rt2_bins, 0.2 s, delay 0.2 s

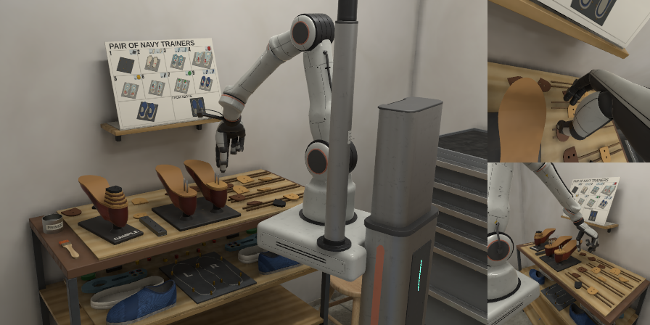R 592 -103 141, -1 10 -100, 71 -70 -8, 53, tips 21 29 177, 34 104 178, 9 103 178, -14 57 94, -30 55 85. Base. Camera -719 1252 717, 64 -72 -29, -75 -67 0

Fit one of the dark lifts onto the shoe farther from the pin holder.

0 158 125 112 123 128 145 156 128 128 128 128 128 128 128 128 128 128 128 128 128 128 128 128 128 128
